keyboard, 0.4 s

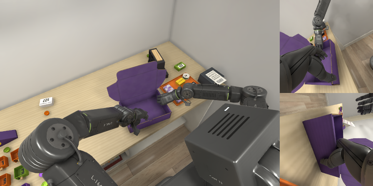R 120 833 580, -28 81 51, -87 0 -49, 4, tips 14 28 105, 18 45 106, 3 45 105, -11 43 103, -23 47 91. L -9 716 370, -2 100 -2, -68 -2 -73, 62, tips 12 -2 105, 18 -77 105, 3 -76 105, -10 -77 103, -23 -78 91. Base. Camera 865, -1 79 62, 100 2 0

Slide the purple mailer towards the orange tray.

R> d6 w12 x1 thumb 0 -17 5 index 1 12 4 middle 0 4 2 ring -1 4 2 little 0 1 0
